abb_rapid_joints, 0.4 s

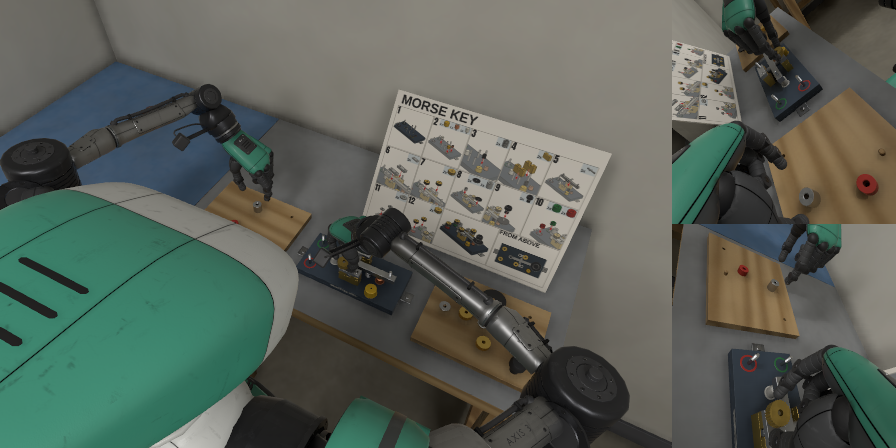R joints 79 39 -84 110 65 -56 20, 460 8 76, 0 0 -100, 60 80 0, 15, tips 9 26 125, 21 69 126, 6 44 69, -10 41 62, -22 41 57. L joints 87 51 -90 67 125 -76 -83, 541 268 78, 0 0 -100, 3 100 0, 32, tips 15 -15 124, 15 -79 126, 6 -44 74, -10 -40 66, -21 -39 59. Torso joints 281. Base. Camera -45 -220 849, 58 28 -77, 44 -90 1
T_ROB_R: MoveAbsJ [78.6,39.1,-83.6,110.0,64.5,-55.5,20.3], vmax, fine, tool0;
T_ROB_R: g_MoveTo 15.0;
T_ROB_R: Set_thumb [8.6,26.4,124.7];
T_ROB_R: Set_index [21.4,68.8,125.9];
T_ROB_R: Set_middle [6.5,44.1,69.4];
T_ROB_R: Set_ring [-10.3,41.5,62.5];
T_ROB_R: Set_little [-21.9,40.5,56.5];
T_ROB_L: MoveAbsJ [87.5,51.3,-90.0,66.8,125.0,-76.1,-83.2], vmax, fine, tool0;
T_ROB_L: g_MoveTo 32.0;
T_ROB_L: Set_thumb [15.1,-14.6,124.3];
T_ROB_L: Set_index [15.3,-79.5,125.5];
T_ROB_L: Set_middle [6.4,-43.8,74.3];
T_ROB_L: Set_ring [-10.4,-40.1,66.4];
T_ROB_L: Set_little [-21.0,-39.4,59.4];
Set_torso [281.3];
Set_base [0.0,0.0,0.0];

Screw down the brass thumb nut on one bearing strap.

T_ROB_R: g_MoveTo 0.0;
T_ROB_R: Set_thumb [4.1,41.3,123.9];
T_ROB_R: Set_index [26.7,54.4,124.0];
T_ROB_R: Set_middle [6.4,44.1,69.5];
T_ROB_R: Set_ring [-10.3,41.5,62.6];
T_ROB_R: Set_little [-21.7,40.5,56.5];
T_ROB_L: g_MoveTo 32.4;
T_ROB_L: Set_thumb [14.9,-14.4,124.3];
T_ROB_L: Set_middle [6.4,-43.8,74.4];
T_ROB_L: Set_ring [-10.4,-40.1,65.9];
T_ROB_L: Set_little [-20.8,-39.4,59.4];
Set_base [0.1,0.2,0.0];
